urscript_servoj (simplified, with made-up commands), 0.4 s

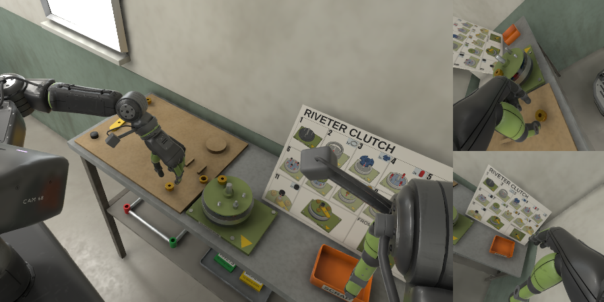R joints 6 124 38 98 -61 87 -152, 357 -338 383, 0 0 -100, 100 0 0, 96, tips 15 -12 123, 21 106 124, 4 106 125, -13 107 122, -28 104 102. L joints 105 61 -102 114 113 -54 -27, 414 160 68, 0 0 -100, -26 96 0, 22, tips 15 -21 124, 15 -73 125, 6 -43 74, -10 -41 66, -21 -39 59. Torso joints 322. Base. Camera 79 -305 736, 56 44 -70, 67 -74 7
right: servoj([0.1027, 2.1725, 0.6610, 1.7149, -1.0637, 1.5264, -2.6593])
right: rq_move(0)
right: set_thumb([0.015, -0.012, 0.123])
right: set_index([0.021, 0.106, 0.124])
right: set_middle([0.004, 0.106, 0.125])
right: set_ring([-0.013, 0.107, 0.122])
right: set_little([-0.028, 0.104, 0.102])
left: servoj([1.8364, 1.0601, -1.7824, 1.9975, 1.9746, -0.9413, -0.4785])
left: rq_move(196)
left: set_thumb([0.015, -0.021, 0.124])
left: set_index([0.015, -0.073, 0.125])
left: set_middle([0.006, -0.043, 0.074])
left: set_ring([-0.010, -0.041, 0.066])
left: set_little([-0.021, -0.039, 0.059])
set_torso([0.322])
set_base([0.000, 0.000, 0.0000])

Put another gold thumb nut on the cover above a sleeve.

left: servoj([1.8319, 1.0632, -1.7793, 1.9907, 1.9863, -0.9556, -0.5041])
left: rq_move(195)
left: set_index([0.015, -0.072, 0.125])
left: set_middle([0.006, -0.044, 0.074])
left: set_ring([-0.010, -0.040, 0.066])
